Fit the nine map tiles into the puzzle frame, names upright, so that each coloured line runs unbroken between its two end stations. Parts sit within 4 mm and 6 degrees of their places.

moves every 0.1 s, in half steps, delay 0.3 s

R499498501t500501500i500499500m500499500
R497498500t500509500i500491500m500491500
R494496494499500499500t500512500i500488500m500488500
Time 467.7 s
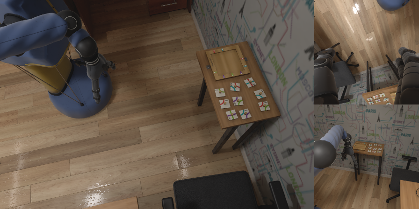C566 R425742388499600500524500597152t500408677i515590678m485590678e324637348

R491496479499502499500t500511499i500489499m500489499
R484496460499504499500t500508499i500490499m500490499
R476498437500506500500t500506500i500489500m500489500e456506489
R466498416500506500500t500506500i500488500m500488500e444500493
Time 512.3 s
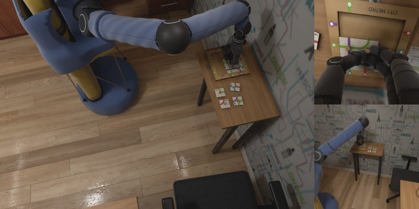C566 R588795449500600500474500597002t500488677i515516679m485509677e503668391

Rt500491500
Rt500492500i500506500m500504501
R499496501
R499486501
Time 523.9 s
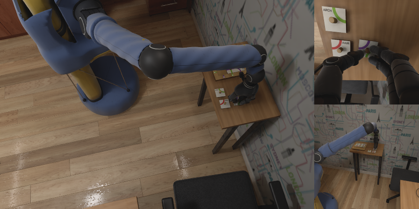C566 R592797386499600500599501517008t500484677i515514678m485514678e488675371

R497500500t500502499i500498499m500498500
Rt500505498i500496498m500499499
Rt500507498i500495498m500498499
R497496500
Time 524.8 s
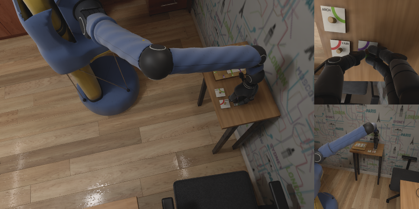C566 R593796386499600500599501517000t500487676i515512679m485507677e488675371

R490462527500454500500
R485472539500432500500e501460527
R481488549500414500500e504458533
R479496556500402500500t500504499
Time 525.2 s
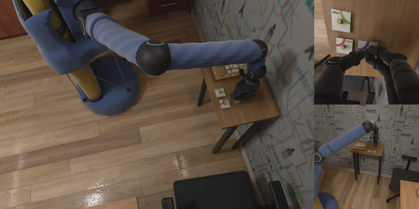C566 R592788388500600500595500531002t500486677i515512678m485509677e485668373

R478498558500398500500m500499499
R479496559500396500500t500505498i500494498
R478494560500394500500
R478494560500394500500
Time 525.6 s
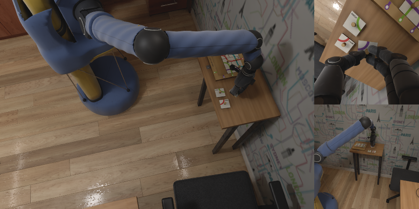C566 R588786399500600500558500582002t500486677i515512678m485509677e485658380

R479496559500396500500e506460547
R479496559500396500500e506460550
R479496559501394501500e506462550
R478496558503394500500e506464550
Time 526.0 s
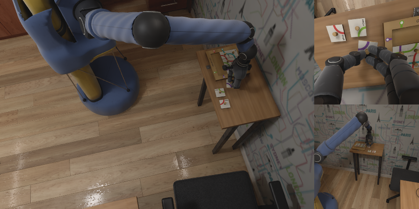C566 R584786411500600499484501599001t500487676i515512679m485508676e485648390

R479496559501396499500e505466551
R479494556500402500500e505482531
R479496553500408500500e505500509
R482504545501418501500e509520480
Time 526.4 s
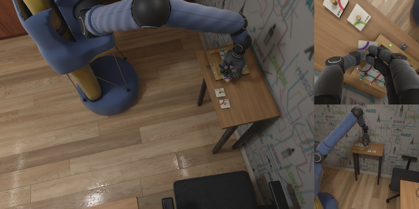C566 R580786424500600500420500559001t500487676i515512679m485508676e485639402

R484512538503432500500e516542459
R490520527501452499500e518552452
R491522517500468500500e521550461
R493514510500484500500e517534478
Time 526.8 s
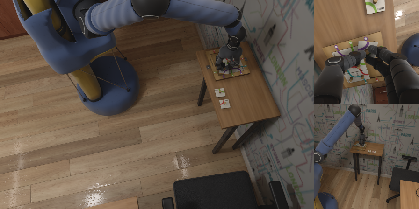C566 R576787434500600500400500499001t500487676i515512679m485508676e486641400

Rt500503499e511516492
R497496503500500500500t500502499i500495498m500501501
hold
hold
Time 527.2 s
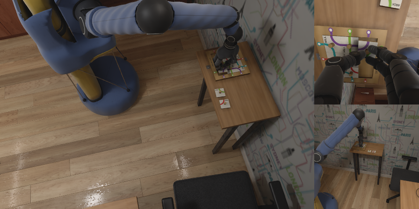C566 R575791437500600500402500479001t500487676i515512679m485508676e488647394

R497500497500496500500
R497504494500492500500
R497504494
R499504499
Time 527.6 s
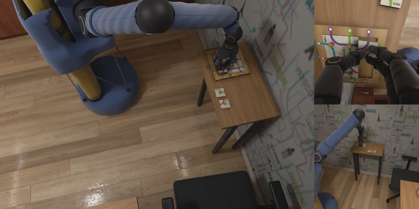C566 R575791437500600500402500479002t500486677i515512678m485509677e488647395

R497504500499498499500
R497504500
R497504500
R499504499
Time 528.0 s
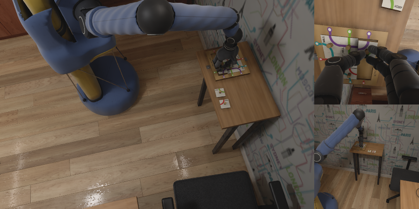C566 R575793436500600500403500475002t500486677i515512678m485509677e489647395

R499504496
R499502496i500496499
R499500499t500501500i500499500
R497500500t500499500i500501500m500501500
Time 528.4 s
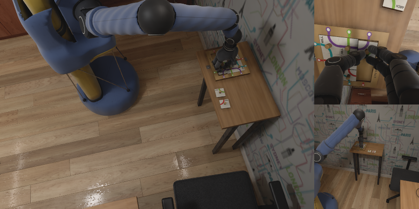C566 R575795436500600500403500475002t500486677i515512678m485509677e489648394

Rt500498500i500502500m500502500
Rt500497500i500503500m500504500
Rt500496500i500505500m500505500
Rt500494500i500507500m500507501
